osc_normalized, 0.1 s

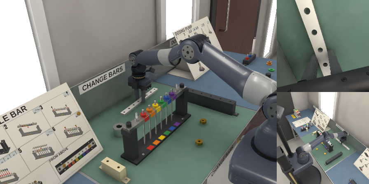R 724 -68 14, 1 0 -100, -100 -7 -1, 26. Base. Camera -71 863 712, 58 -67 -47, -77 -63 -6

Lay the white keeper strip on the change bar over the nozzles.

[0.003, 0.001, 0.013, 0.000, 0.000, 0.000, 1.00, 0.000, 0.000, 0.000]
